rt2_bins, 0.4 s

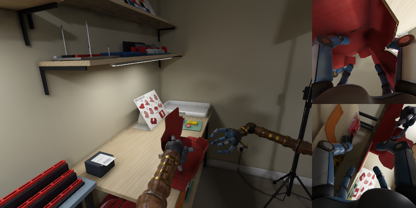R 613 -466 809, 60 75 -29, 51 -8 86, 96, tips 0 -57 179, 58 0 179, 0 58 179, -58 0 179. L 733 -132 870, 39 -72 -57, 78 59 -21, 115, tips 0 68 179, 66 0 179, 0 -67 179, -68 0 179. Base. Camera 271 629 1439, 60 -75 -29, -79 -61 -4

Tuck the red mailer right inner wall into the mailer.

0 123 140 89 210 144 130 131 128 128 128 128 128 128 128 128 128 128 128 128 128 128 128 128 128 128 107 128 128 128 128 128 128 128 128 128 128 128 128 128 128 128
